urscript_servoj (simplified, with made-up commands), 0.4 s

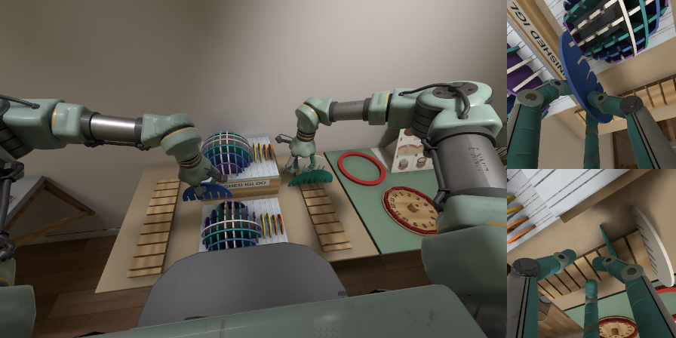R joints 99 36 -119 88 -103 82 -96, 536 -237 169, -5 0 -100, 51 -86 -2, 31, tips 0 -31 147, 8 5 147, -27 15 147. L joints 101 32 -108 120 -122 89 -117, 441 117 225, 12 0 -99, -99 0 -12, 26, tips 0 3 144, 26 -15 147, -26 -14 147. Torso joints 451. Base. Camera 105 -9 684, 65 -7 -76, -11 -99 0
right: servoj([1.7303, 0.6296, -2.0700, 1.5430, -1.7948, 1.4279, -1.6737])
right: rq_move(198)
right: set_thumb([0.000, -0.031, 0.147])
right: set_index([0.008, 0.005, 0.147])
right: set_middle([-0.027, 0.015, 0.147])
left: servoj([1.7672, 0.5512, -1.8788, 2.1015, -2.1216, 1.5620, -2.0484])
left: rq_move(208)
left: set_thumb([0.000, 0.003, 0.144])
left: set_index([0.026, -0.015, 0.147])
left: set_middle([-0.026, -0.014, 0.147])
set_torso([0.451])
set_base([0.000, 0.000, 0.0000])

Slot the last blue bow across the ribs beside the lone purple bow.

right: servoj([1.6487, 0.5652, -2.0651, 1.0029, -1.6791, 1.4669, -2.1584])
right: set_index([0.009, 0.005, 0.147])
left: servoj([1.7106, 0.3557, -1.8645, 2.0625, -2.1974, 1.5705, -1.8743])
left: rq_move(214)
left: set_thumb([0.000, 0.000, 0.142])
left: set_index([0.026, -0.013, 0.147])
left: set_middle([-0.026, -0.013, 0.147])
set_base([0.000, 0.000, -0.0001])
